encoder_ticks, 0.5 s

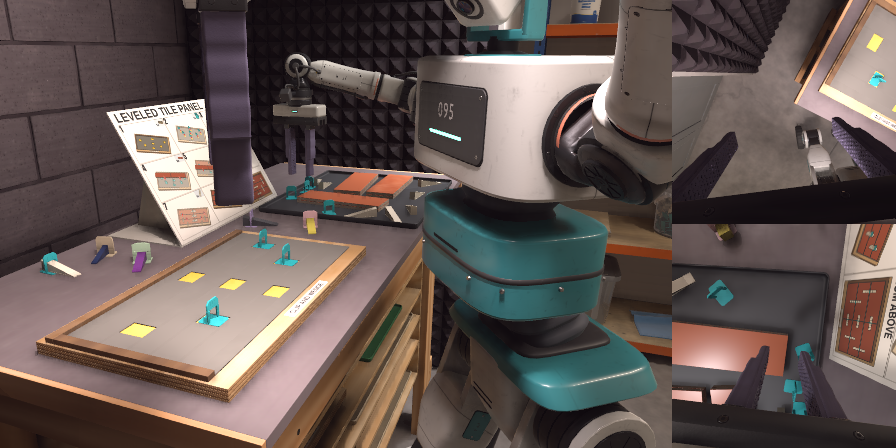R joints 99 110 -84 91 -92 104 -68, 235 -650 986, 0 1 -100, 76 -65 -1, 40. L joints 140 40 -116 82 125 -104 37, 458 268 1193, 0 0 -100, 0 -100 0, 128. Torso joints 359. Base. Camera 475 686 1277, -23 -92 -31, -97 24 -1
3174,3294,1089,3084,1000,3235,1270,40,3638,2506,727,2976,3467,865,2469,128,359,0,0,2048

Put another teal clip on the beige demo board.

3179,3267,1077,2874,943,3209,1086,40,3636,2509,726,2981,3466,869,2471,128,362,0,0,2048
